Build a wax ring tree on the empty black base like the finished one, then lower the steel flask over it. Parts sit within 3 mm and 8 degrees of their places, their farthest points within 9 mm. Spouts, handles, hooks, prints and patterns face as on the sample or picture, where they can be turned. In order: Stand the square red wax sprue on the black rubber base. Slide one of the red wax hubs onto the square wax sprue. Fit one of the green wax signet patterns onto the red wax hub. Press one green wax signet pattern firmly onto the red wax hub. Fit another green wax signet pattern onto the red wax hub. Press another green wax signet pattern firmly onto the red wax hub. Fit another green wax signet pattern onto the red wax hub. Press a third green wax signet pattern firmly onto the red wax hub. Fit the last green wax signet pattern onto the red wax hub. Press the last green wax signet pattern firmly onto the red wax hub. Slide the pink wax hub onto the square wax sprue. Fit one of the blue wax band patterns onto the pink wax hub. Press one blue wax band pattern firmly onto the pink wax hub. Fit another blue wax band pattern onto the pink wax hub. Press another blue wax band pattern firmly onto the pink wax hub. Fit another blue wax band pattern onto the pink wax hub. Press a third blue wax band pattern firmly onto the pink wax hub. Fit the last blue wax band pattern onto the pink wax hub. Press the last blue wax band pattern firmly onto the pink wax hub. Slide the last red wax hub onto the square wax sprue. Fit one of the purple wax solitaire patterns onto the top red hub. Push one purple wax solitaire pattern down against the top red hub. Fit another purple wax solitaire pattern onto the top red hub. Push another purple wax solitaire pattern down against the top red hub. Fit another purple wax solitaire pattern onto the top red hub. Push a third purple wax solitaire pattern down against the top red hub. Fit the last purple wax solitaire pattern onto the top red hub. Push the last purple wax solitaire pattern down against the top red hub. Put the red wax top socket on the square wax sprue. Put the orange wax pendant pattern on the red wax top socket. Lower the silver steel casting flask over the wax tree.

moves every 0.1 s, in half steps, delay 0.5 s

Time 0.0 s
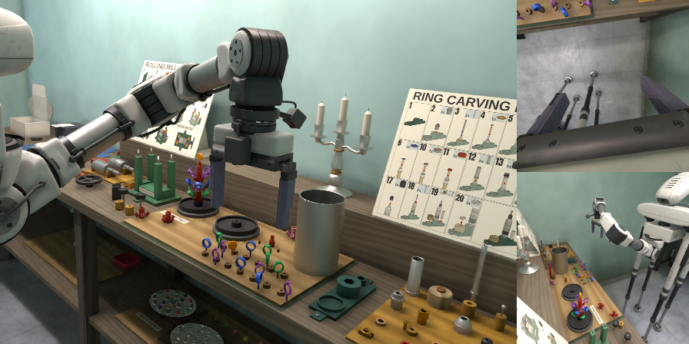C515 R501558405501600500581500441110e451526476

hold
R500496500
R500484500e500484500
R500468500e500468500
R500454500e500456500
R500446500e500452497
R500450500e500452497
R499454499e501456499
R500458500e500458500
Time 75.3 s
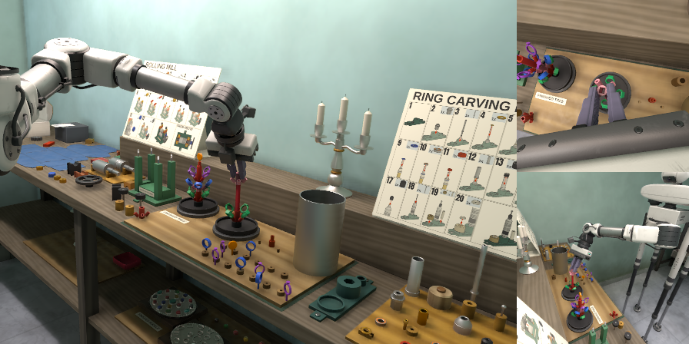C515 R495574512518583553595501468013e398510500

R502532504496500502500e502524507
R502548504
R502554504497500500500
R500554503
R500552500
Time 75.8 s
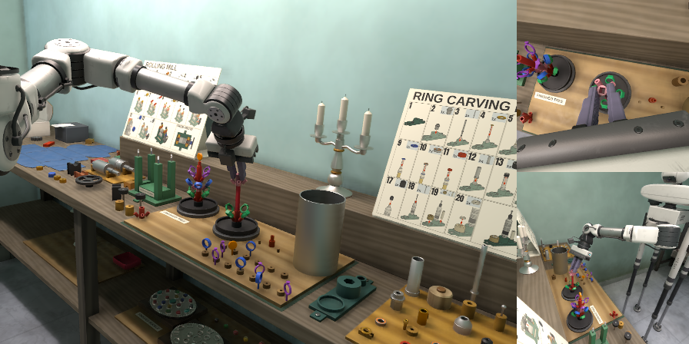C515 R495575512517583553595501468013e398511500

R500540500
R500524500
R500510500
hold
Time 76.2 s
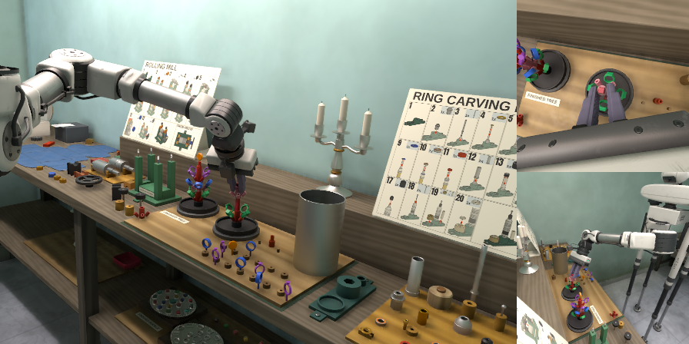C515 R495585513517584551595501468013e399516502

hold
R500500500500500500515
hold
hold
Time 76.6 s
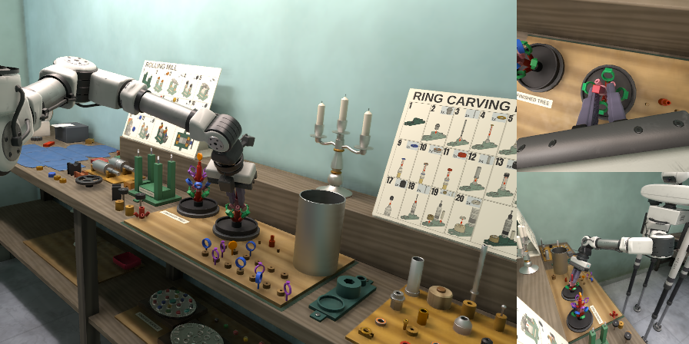C515 R495592513517584551595501468014e400520502

hold
hold
hold
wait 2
R500484494
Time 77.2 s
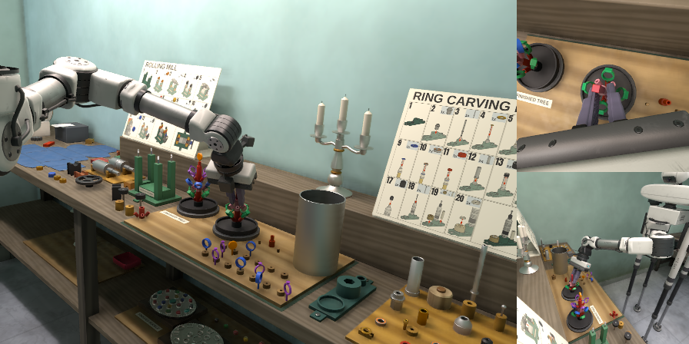C515 R495592513517584551595501468014e400520502

R497470483
R500478453501500499500
R505500425504500498500
R522524408508502497500e557514499
R533540407511502497500e576528498
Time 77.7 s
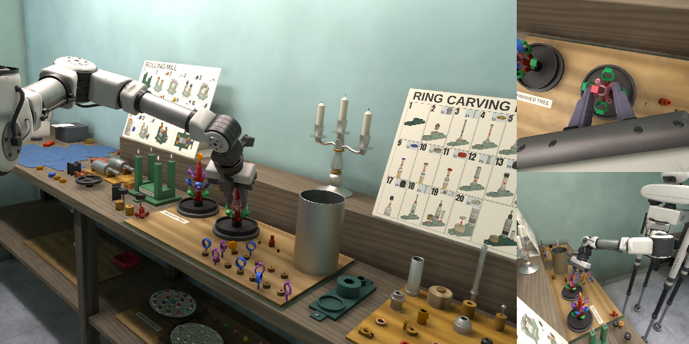C515 R495592513517584551595501468029e400520502

R540546411513502495500
R538542417511502494500
R528532436508502497500
R517522459504502498500
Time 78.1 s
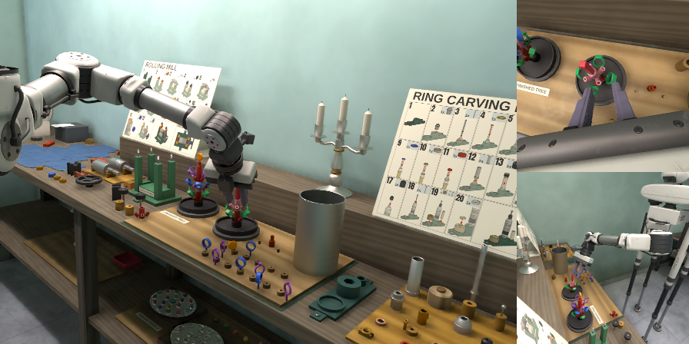C515 R496589502518583553595500467029e402517502

R509510481
R504504493501500499500
hold
hold
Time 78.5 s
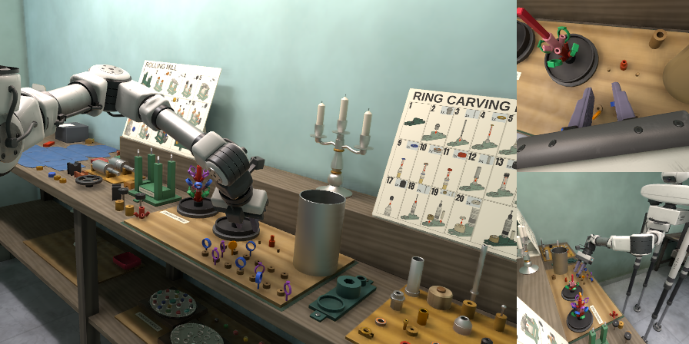C515 R504598484522578559594499466029e419523500

R499510501
R499520501
R500526500
R500526500
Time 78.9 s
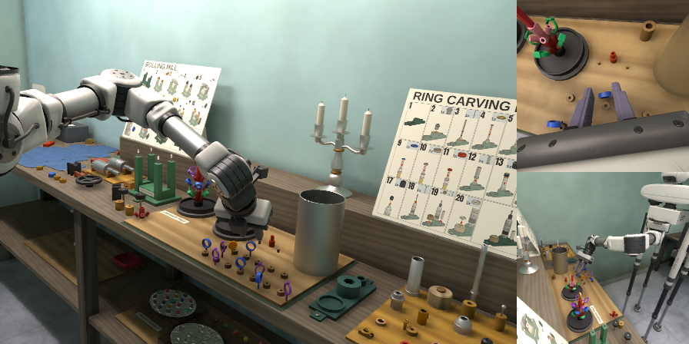C515 R505600480523576561594499466029e425525499

R500524500
R500520500
R500512500
hold
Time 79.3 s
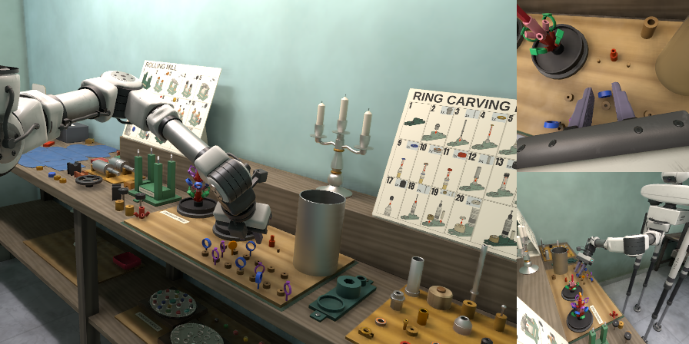C515 R505602480523576560594500466029e426526499

hold
R500500500499500501493
hold
hold
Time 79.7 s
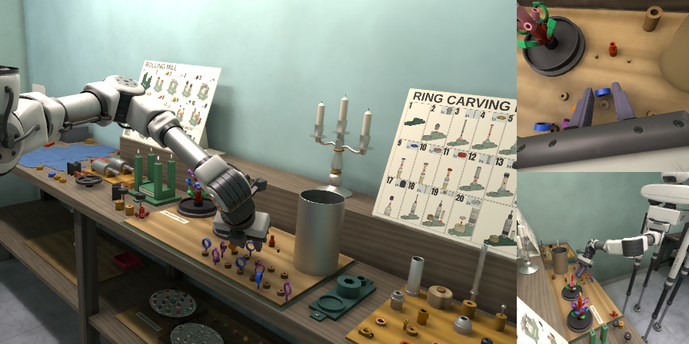C515 R505607480523576560594499465029e427529499

hold
hold
hold
hold
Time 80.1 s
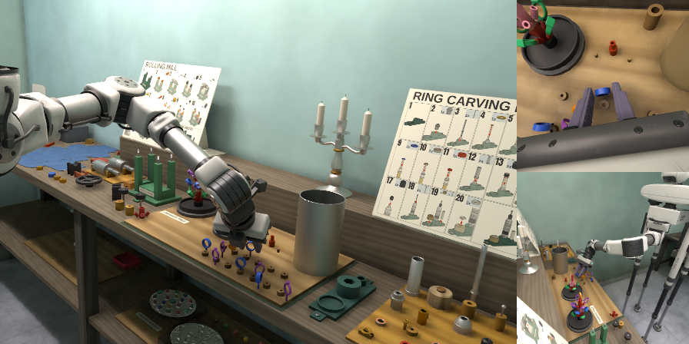C515 R505607480522577560594500465029e427529499

hold
R500484503
R499464507497498500500
R495444520492496500500e465474508
R491434536483494500500e445470511
R487426551477492501500e430468513
R486420558473490502500e430470510
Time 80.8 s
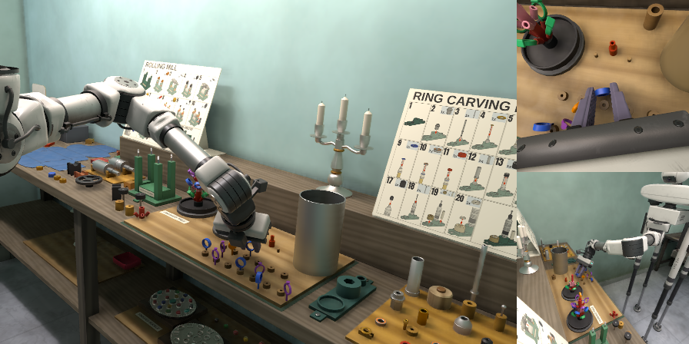C515 R505607480522577560594500465023e427529499

R486418561470488502500
R487418563470488502500
R486418561472488504500
R485418563473488505500
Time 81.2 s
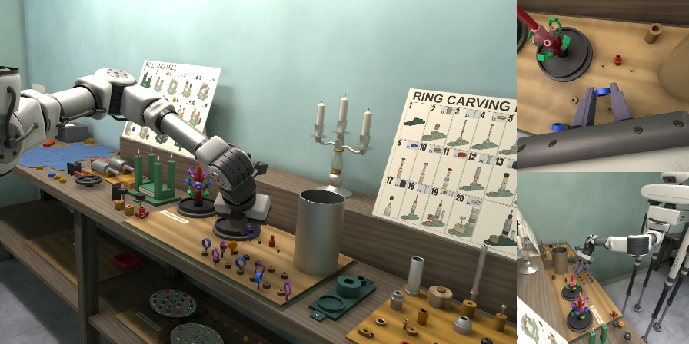C515 R504597484520580556595498468023e420524500

R485426568470486505500
R483442573469486506500
R485490568469486506500
R487542560475488506500
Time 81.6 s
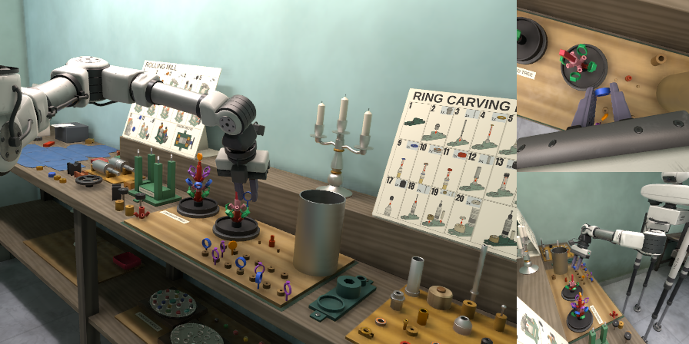C515 R501580497515590540597494476023e407518502

R490580551480490506500
R491590541485492505500
R492580528487494505500
R495564517492494503500
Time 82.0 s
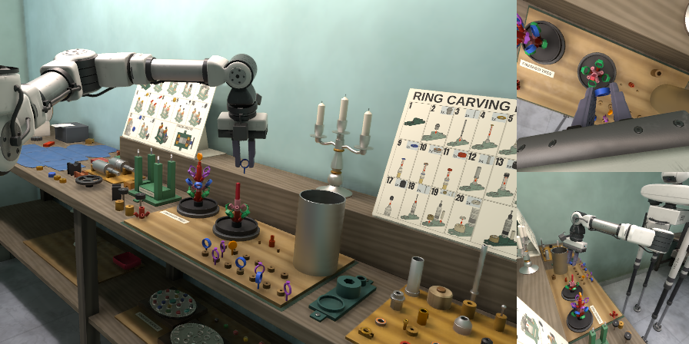C515 R498565511509597521599494487023e403515501

R499544504496496502500
R500530494
R500514494
R499506499500500500500
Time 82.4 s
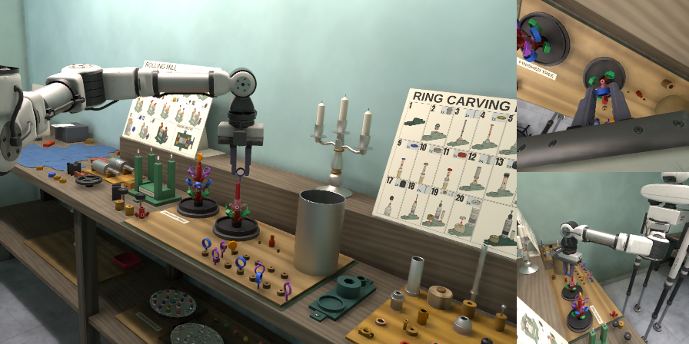C515 R496578522503600505600497495023e405524503

hold
R500500500
hold
R501500499
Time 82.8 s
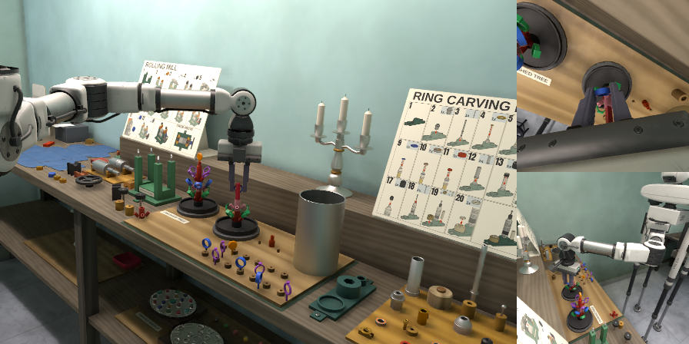C515 R495588523502600501600498498023e406530503

R500502497
R501506496
R501506496
R500506494
R500506494
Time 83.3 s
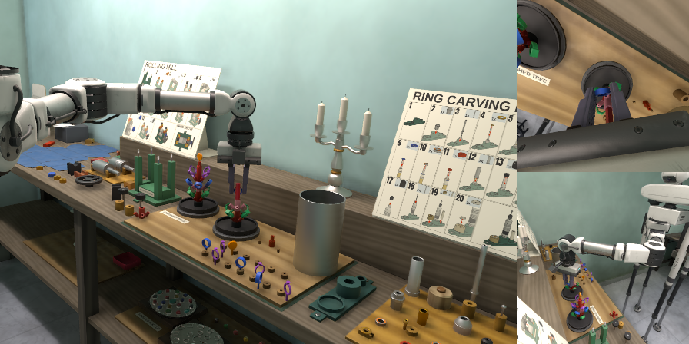C515 R495589523502600501600498498023e405530503

R498506496
R501506496
hold
hold
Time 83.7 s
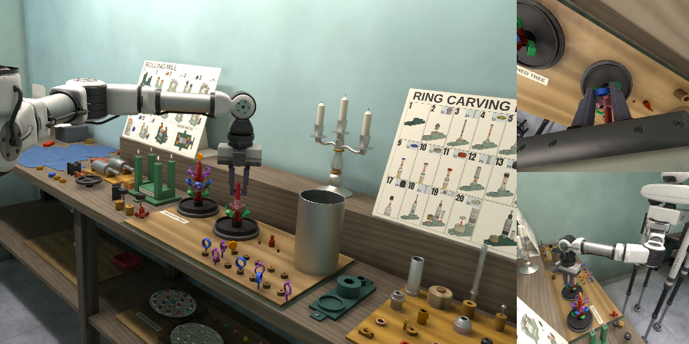C515 R495590522502600501600498498023e406531503

hold
R497500500497492500500
R497500500496482502500
R497500500496484502500
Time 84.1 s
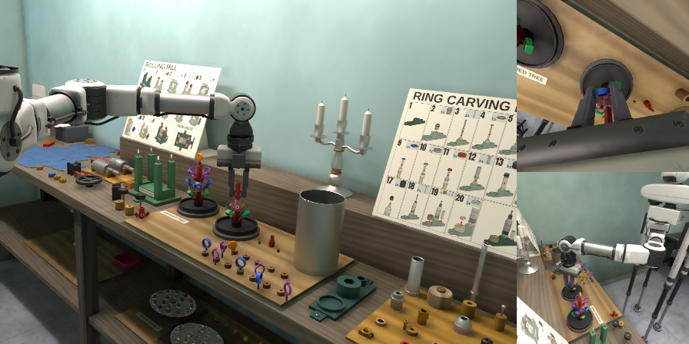C515 R495591521502600501600498498023e405531503

hold
hold
R500500500500500500506
hold
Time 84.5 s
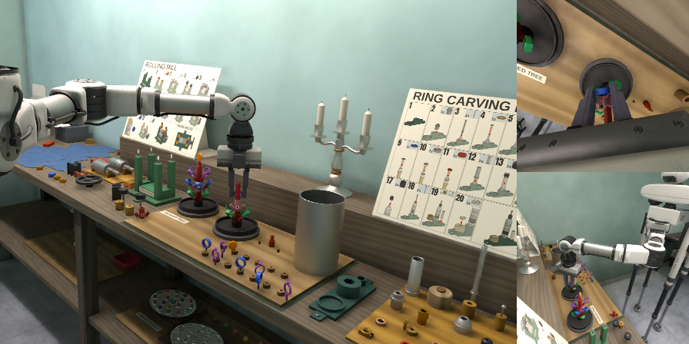C515 R495591521501600500600499502023e405531503

hold
hold
hold
hold
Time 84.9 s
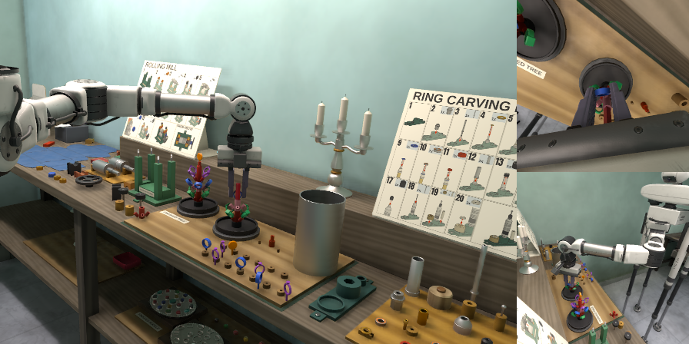C515 R495591521501600499600499507023e406531503

R499498501
R499490510500502500500
R499482521
R495478523501502501500
R488482519501502501500
R479490510
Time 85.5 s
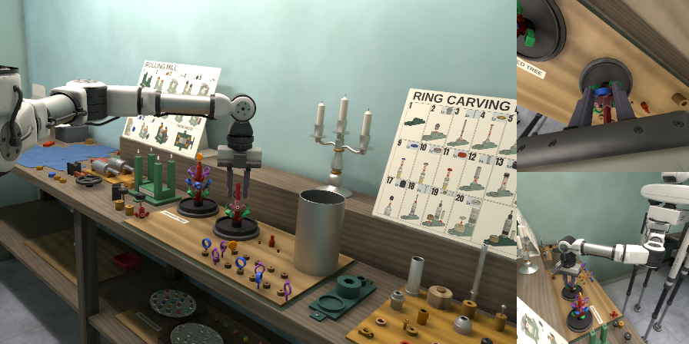C515 R495591521501600499600499507029e406531503

R473498502503500500500
R481504491507500501500
R495506485511500503500
R502506486
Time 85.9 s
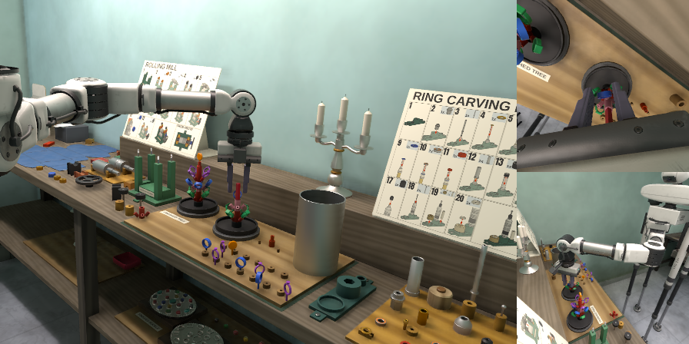C515 R494588525500600499600500506029e406530503

R503510491e504510501
hold
hold
R500496500
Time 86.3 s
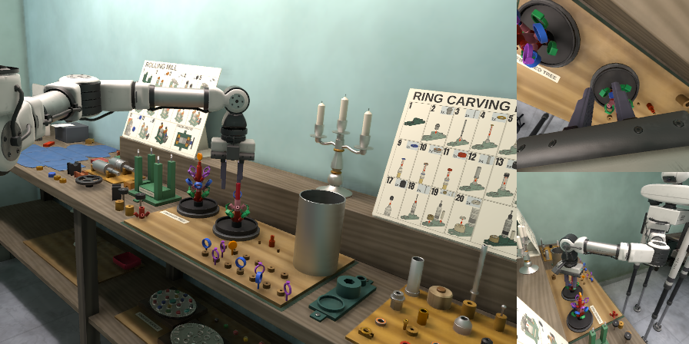C515 R490587525500600502600500505029e402529504

R500492503501500501500
R500492506503500500500
R500496503
hold
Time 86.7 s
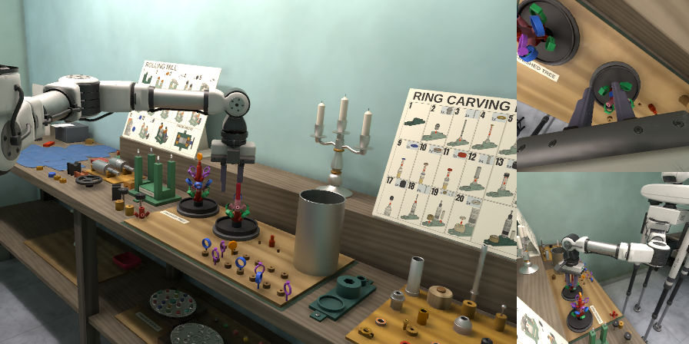C515 R490588523499600505600500505029e402529504

hold
R493492490
R484482476500498500500
R468478453501496501500
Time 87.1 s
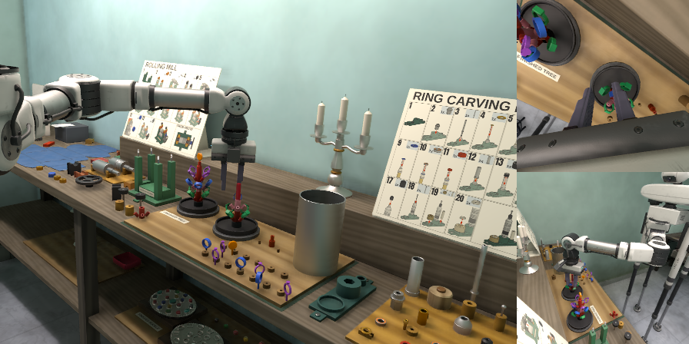C515 R490587524499600506600501505029e402529504

R454482432503494503500
R454490415503486506500
R465496403504478507500
R492508398509466508500
